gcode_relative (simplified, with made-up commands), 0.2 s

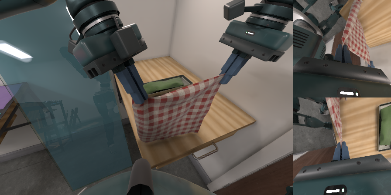R 366 -218 1085, -2 21 -98, 94 33 5, 2. L 288 4 1098, -27 -42 -87, 80 -60 4, 3. Base. Head -2 42. Camera 113 -3 1251, 74 -3 -67, -4 -100 0

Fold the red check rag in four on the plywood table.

T1 G91 G1 X8.5 Y2.1 Z-11.8 A-0.5 B0.5 C-0.1 S3.0
T2 G91 G1 X8.8 Y2.9 Z-12.5 A0.0 B0.0 C0.0 S6.1
